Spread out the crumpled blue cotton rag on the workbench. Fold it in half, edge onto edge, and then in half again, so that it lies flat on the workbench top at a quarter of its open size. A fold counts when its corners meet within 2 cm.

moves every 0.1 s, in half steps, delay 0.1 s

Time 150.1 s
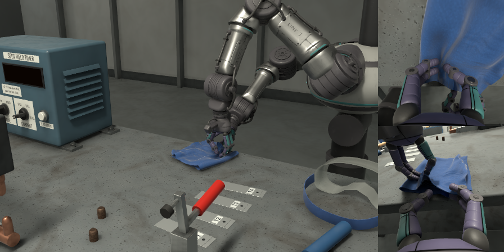C519 R517601499450528418416506553023t500482596i508517596m492517596e575560565 L518600481500600500421500562009t500510595i508490596m492490596e546511498

Rm500502501 L500472494500536500500t500519500i500481500m500481500
L499484492500554500500
Rm500502501 L499492492500564500500m500493500
L497494493501568502500
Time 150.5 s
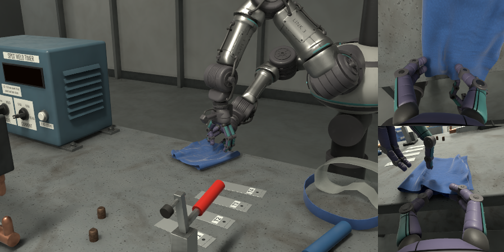C519 R517601499450528418416506553024t500482596i508517596m492517597e575560565 L518595480500600500439500579044t500528596i508473597m492473597e548508496

L497494493500568500500
L498494490500568500500
L498496490500568500500
Rm500503500 L499496492500568500500
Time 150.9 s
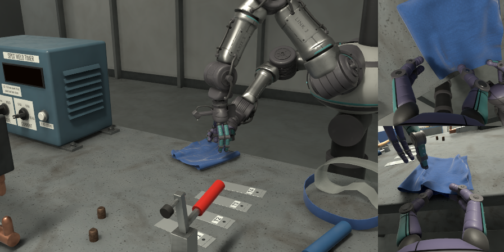C519 R517601499450528418416506553023t500482596i508517596m492517597e575560565 L518594479500600500486500599050t500531596i508470597m492470597e548506490

L497494493500568500500
L499498492500568500500
Rm500503501 L499506492500566500500
L499512492500564500500
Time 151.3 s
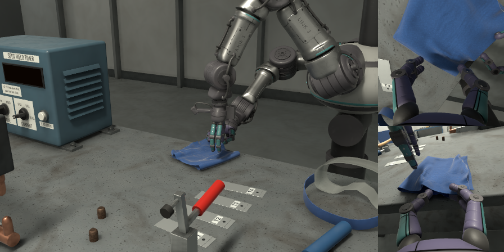C519 R517601499450528418416506553024t500482596i508517596m492517596e575560565 L517593477500600500537500593050t500531596i508470597m492470597e548504483

R500504500 L498514494501560502500
L499520496500546500500
R500502500 L499528496500524500500
L499526498500510500500
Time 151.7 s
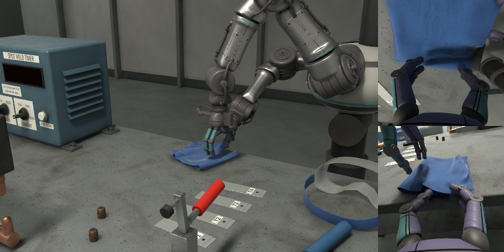C519 R517601499450528418416506553024t500482596i508517596m492517597e575560565 L517598475500600500574500568050t500531596i508470597m492470597e544507477

hold
hold
hold
L500502500
L500506500
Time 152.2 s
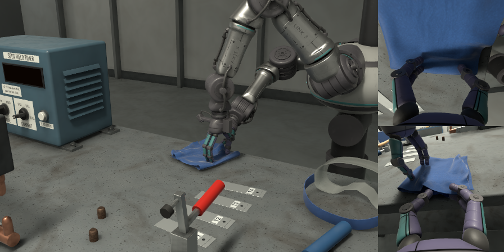C519 R517601499450528418416506553024t500482596i508517596m492517597e575560565 L517600475500600500575500566050t500531596i508470597m492470597e543508477

L500506500
Rm500504501 L500504500
L500504500
L500504500
